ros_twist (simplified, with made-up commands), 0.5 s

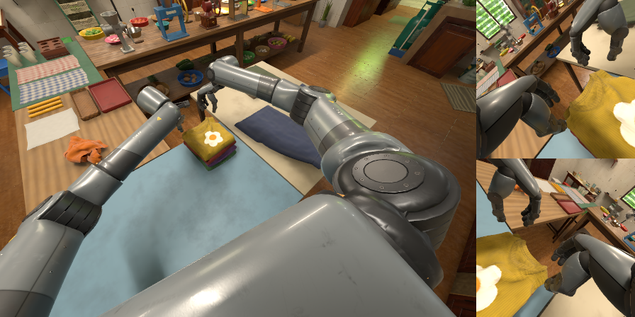R 726 -191 156, -8 4 -100, 80 60 -4, 39, tips 17 19 123, 26 75 125, 6 75 125, -15 75 121. L 687 -39 151, -6 -8 -99, -99 13 5, 39, tips 17 -20 124, 26 -74 125, 6 -75 125, -15 -75 121. Base. Camera 112 -33 657, 49 -25 -83, -46 -89 0

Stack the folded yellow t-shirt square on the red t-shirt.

right_twist: {linear: {x: -0.001, y: -0.001, z: 0.006}, angular: {x: 0.00, y: -0.02, z: 0.00}}
right_gripper: {position: 0.040}
right_thumb: {thumb_x: 0.000, thumb_y: 0.000, thumb_z: 0.000}
right_index: {index_x: 0.000, index_y: 0.000, index_z: 0.000}
right_middle: {middle_x: 0.000, middle_y: 0.000, middle_z: 0.000}
right_ring: {ring_x: 0.000, ring_y: 0.000, ring_z: 0.000}
left_twist: {linear: {x: -0.001, y: 0.002, z: 0.007}, angular: {x: 0.00, y: -0.01, z: 0.00}}
left_gripper: {position: 0.040}
left_thumb: {thumb_x: 0.000, thumb_y: 0.000, thumb_z: 0.000}
left_index: {index_x: 0.000, index_y: 0.000, index_z: 0.000}
left_middle: {middle_x: 0.000, middle_y: 0.000, middle_z: 0.000}
left_ring: {ring_x: 0.000, ring_y: 0.000, ring_z: 0.000}
cmd_vel: {linear: {x: 0.000, y: 0.000}, angular: {z: 0.000}}
